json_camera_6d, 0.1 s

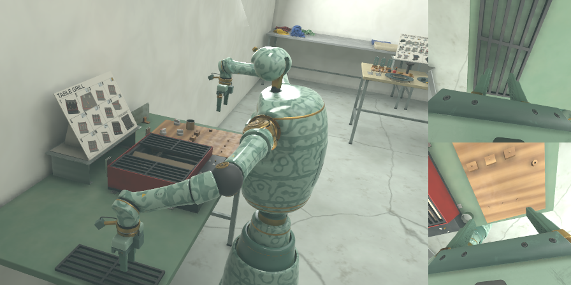R 42 -191 2056, -11 90 42, 32 -37 87, 110. L -264 367 1210, -10 90 42, 31 -37 88, 37. Base. Camera 925, 10 -90 -42
{"right": {"position": [0.042, -0.191, 2.056], "rotation": [-0.943, -0.226, 0.245, 0.316, -0.372, 0.873], "gripper": 0.110}, "left": {"position": [-0.264, 0.367, 1.210], "rotation": [-0.947, -0.216, 0.238, 0.306, -0.374, 0.876], "gripper": 0.037}, "base": [0.000, 0.000, 0.000]}

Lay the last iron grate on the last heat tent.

{"right": {"position": [0.041, -0.191, 2.057], "rotation": [-0.943, -0.226, 0.245, 0.316, -0.372, 0.873], "gripper": 0.110}, "left": {"position": [-0.286, 0.378, 1.222], "rotation": [-0.947, -0.216, 0.239, 0.306, -0.374, 0.876], "gripper": 0.037}, "base": [0.000, 0.000, 0.000]}
